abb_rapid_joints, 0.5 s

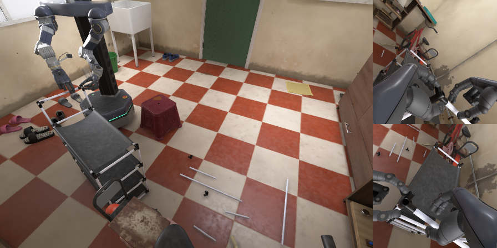R joints -23 74 -38 33 41 -73 -5, 590 173 750, -12 -11 -99, 65 74 -16, 32, tips 14 23 124, 24 70 125, 6 70 125, -10 40 66, -21 39 60. L joints 91 -41 -51 104 79 -30 -22, 523 225 742, 91 -41 -1, -41 -91 3, 33, tips 15 -23 124, 23 -70 126, 6 -71 125, -10 -40 66, -21 -39 59. Torso joints 378. Base. Camera 1538 1025 1392, -74 -7 -67, -11 99 1
T_ROB_R: MoveAbsJ [-23.4,74.3,-38.0,33.0,40.7,-72.9,-5.3], vmax, fine, tool0;
T_ROB_R: g_MoveTo 31.9;
T_ROB_R: Set_thumb [14.4,23.2,123.9];
T_ROB_R: Set_index [23.8,70.2,125.3];
T_ROB_R: Set_middle [6.1,70.1,124.8];
T_ROB_R: Set_ring [-10.0,40.3,65.9];
T_ROB_R: Set_little [-21.2,39.1,59.7];
T_ROB_L: MoveAbsJ [90.6,-40.7,-50.7,104.5,78.6,-29.5,-21.9], vmax, fine, tool0;
T_ROB_L: g_MoveTo 32.6;
T_ROB_L: Set_thumb [15.0,-23.2,124.5];
T_ROB_L: Set_index [23.5,-70.1,125.8];
T_ROB_L: Set_middle [6.1,-71.5,125.2];
T_ROB_L: Set_ring [-10.0,-39.8,65.7];
T_ROB_L: Set_little [-21.1,-39.3,59.2];
Set_torso [377.7];
Set_base [0.0,0.0,0.0];

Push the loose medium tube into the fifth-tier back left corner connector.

T_ROB_R: MoveAbsJ [-23.5,75.2,-37.8,32.6,40.8,-73.5,-5.4], vmax, fine, tool0;
T_ROB_R: g_MoveTo 31.8;
T_ROB_R: Set_thumb [14.6,23.3,124.0];
T_ROB_R: Set_index [23.6,70.1,124.9];
T_ROB_R: Set_middle [5.4,70.8,124.8];
T_ROB_R: Set_ring [-10.0,39.8,66.3];
T_ROB_R: Set_little [-20.8,39.1,59.1];
T_ROB_L: MoveAbsJ [89.4,-40.8,-48.9,105.5,78.9,-30.5,-21.5], vmax, fine, tool0;
T_ROB_L: g_MoveTo 31.9;
T_ROB_L: Set_thumb [15.2,-23.2,124.6];
T_ROB_L: Set_index [23.5,-70.1,125.7];
T_ROB_L: Set_middle [6.1,-70.2,125.2];
T_ROB_L: Set_ring [-10.1,-40.3,65.4];
T_ROB_L: Set_little [-20.6,-39.5,59.9];
Set_base [-0.1,0.1,0.0];
